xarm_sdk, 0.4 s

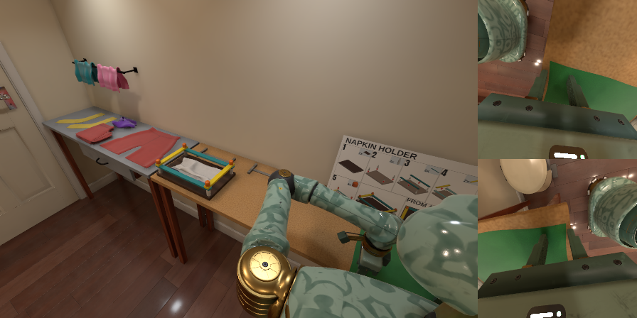R 425 -164 14, 3 0 -100, -100 -4 -3, 37. L 428 38 15, 3 0 -100, 100 4 3, 37. Base. Camera -81 166 687, 69 44 -57, 53 -84 0
right.set_servo_cartesian([425.2, -163.8, 14.3, -178.1, 0.0, -87.9])
right.set_gripper_position(289)
left.set_servo_cartesian([428.3, 38.2, 15.5, 178.5, -0.2, 92.4])
left.set_gripper_position(285)
base.move(0.0, 0.0, 0.0)

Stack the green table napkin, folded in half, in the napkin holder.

right.set_servo_cartesian([425.8, -164.1, 10.0, -178.0, 0.0, -87.9])
left.set_servo_cartesian([428.5, 38.7, 10.6, 178.4, -0.2, 92.4])
base.move(0.0, -0.1, 0.0)
